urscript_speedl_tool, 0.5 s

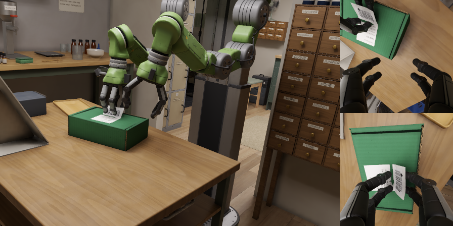R -172 325 1026, -5 99 -11, 38 12 92, 18, tips 19 -17 147, 18 17 146, -18 18 146, -18 -16 146. L -64 268 895, -24 97 1, 97 24 -5, 70, tips 18 43 146, 18 -43 147, -18 -43 146, -18 42 146. Base. Camera 1277, 3 30 96, 100 -9 0

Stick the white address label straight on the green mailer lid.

speedl(in_tool([0.000, 0.001, -0.001, 0.00, 0.00, 0.00]), a=5) # right
rq_move(204) # right
set_thumb([0.000, 0.000, 0.000]) # right
set_index([0.000, 0.001, 0.001]) # right
set_middle([0.000, -0.003, 0.000]) # right
set_ring([0.000, 0.000, 0.000]) # right
speedl(in_tool([0.000, 0.000, 0.000, 0.00, 0.00, 0.00]), a=5) # left
rq_move(113) # left
set_thumb([0.000, 0.000, 0.000]) # left
set_index([0.000, 0.000, 0.000]) # left
set_middle([0.000, 0.000, 0.000]) # left
set_ring([0.000, 0.000, 0.000]) # left
set_base([0.000, 0.000, 0.000])
